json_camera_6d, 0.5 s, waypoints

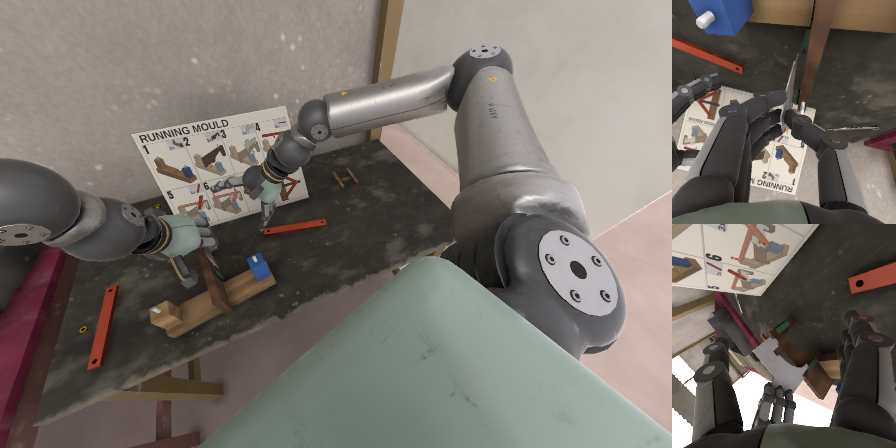R -251 -48 597, -69 47 55, 71 58 40, 126, tips 0 -76 145, 23 74 147, 0 74 147, -23 74 147. L -305 41 500, -10 15 98, -88 46 -16, 0, tips 0 7 144, 23 -6 146, 0 -6 146, -23 -6 146. Base. Camera 588, 0 -62 -79
{"right": {"position": [-0.251, -0.048, 0.597], "rotation": [0.134, -0.667, 0.733, 0.710, 0.581, 0.399], "gripper": 0.126, "thumb": [0.000, -0.076, 0.145], "index": [0.023, 0.074, 0.147], "middle": [0.000, 0.074, 0.147], "ring": [-0.023, 0.074, 0.147]}, "left": {"position": [-0.305, 0.041, 0.500], "rotation": [0.473, 0.877, -0.083, -0.875, 0.457, -0.160], "gripper": 0.000, "thumb": [0.000, 0.007, 0.144], "index": [0.023, -0.006, 0.146], "middle": [0.000, -0.006, 0.146], "ring": [-0.023, -0.006, 0.146]}, "base": [0.000, 0.000, 0.000]}

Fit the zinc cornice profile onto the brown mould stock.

{"right": {"position": [-0.251, -0.047, 0.597], "rotation": [0.134, -0.667, 0.733, 0.710, 0.581, 0.398], "gripper": 0.126, "thumb": [0.000, -0.076, 0.145], "index": [0.023, 0.073, 0.147], "middle": [0.000, 0.073, 0.147], "ring": [-0.023, 0.074, 0.147]}, "left": {"position": [-0.310, 0.051, 0.506], "rotation": [0.462, 0.885, -0.053, -0.881, 0.452, -0.140], "gripper": 0.000, "thumb": [0.000, -0.020, 0.127], "index": [0.023, 0.008, 0.139], "middle": [0.000, 0.011, 0.138], "ring": [-0.023, 0.009, 0.138]}, "base": [0.000, -0.001, 0.000]}
